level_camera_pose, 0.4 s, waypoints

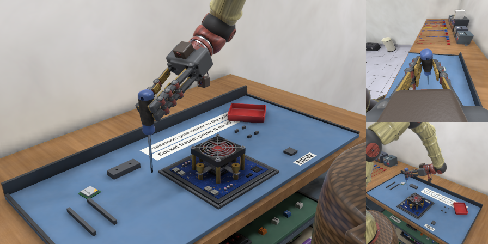R -87 383 883, -59 42 -69, -76 0 64, 33. Camera 596, -2 43 90, 100 4 0
R478596471441542431424500564033

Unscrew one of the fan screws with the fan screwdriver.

R479603471441542431424500565030
